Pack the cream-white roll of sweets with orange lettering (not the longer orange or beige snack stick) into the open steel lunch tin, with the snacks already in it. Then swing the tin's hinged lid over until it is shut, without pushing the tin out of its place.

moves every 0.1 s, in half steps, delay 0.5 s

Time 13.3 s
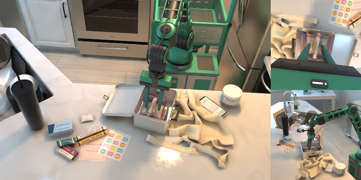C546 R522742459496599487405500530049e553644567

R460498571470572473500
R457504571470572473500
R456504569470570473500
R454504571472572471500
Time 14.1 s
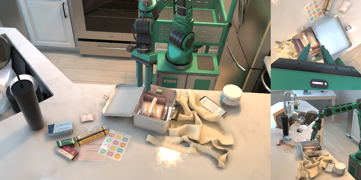C546 R510729479501591458454538580049e560635595

R444536571477560478500
R448558563482548481500
R460560543490528490500
R476550524
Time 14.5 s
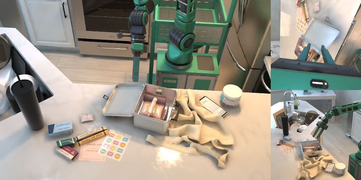C546 R499730493491581442508559581049e570634605

R489528512500502500500
hold
R500498503
hold
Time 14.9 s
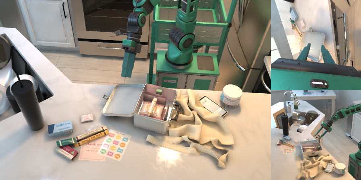C546 R490739505481574436541565564049e572634608

hold
R501500502
R505516493
R509536485
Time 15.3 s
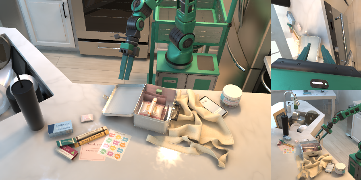C546 R488744506479574436543566562049e568634606

R509544480
R505538478
R499524473
R492512471501498502500
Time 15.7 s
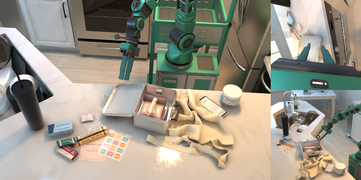C546 R488745506479574436543566562049e568634605

R492492483500496503500
R490478498499494506500
R488464504499488514500
R488460504499482518500
